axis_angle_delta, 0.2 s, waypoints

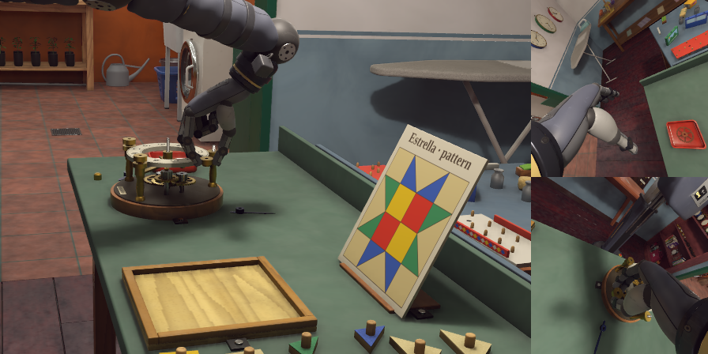R 476 -421 909, 1 1 -100, -82 58 0, 15, tips 15 32 124, 24 62 125, 5 62 125, -10 43 56, -22 42 51. L 631 -25 1110, 0 0 -100, -100 0 0, 96, tips 15 12 123, 21 -106 124, 4 -106 125, -13 -107 122, -28 -104 102. Base. Camera -137 -1465 1230, 55 79 -28, 83 -56 5

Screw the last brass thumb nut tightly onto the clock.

right position: 3.0 4.1 1.5; rotation: 0.00 0.00 1.00 19.0; gripper: 0.0; thumb: 0.1 1.2 -0.4; index: -0.1 -0.6 -0.2; middle: 0.0 -0.7 -0.3; ring: 0.0 0.0 0.0; little: 0.0 0.0 0.0
left position: 0.0 0.1 0.0; rotation: -0.92 0.39 -0.06 0.1
base: 0.0 0.0 0.0
